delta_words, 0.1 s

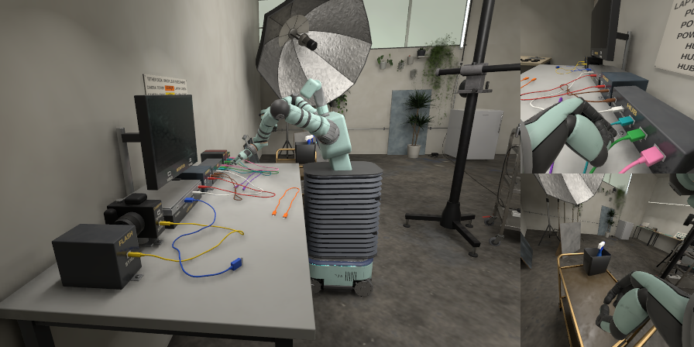R 75 281 2130, -25 87 44, 87 0 49, 0, tips 14 32 91, 16 47 91, 5 37 62. L -158 352 1452, -77 64 8, 11 0 99, 0, tips 18 -37 68, 14 -40 104, 5 -37 62. Base. Camera 423, -1 27 96, 100 2 0

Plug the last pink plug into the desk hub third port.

R right 0t500500500i500500500m500500500 L left 2 away 1t500500500i499500500m500500500 B500500500
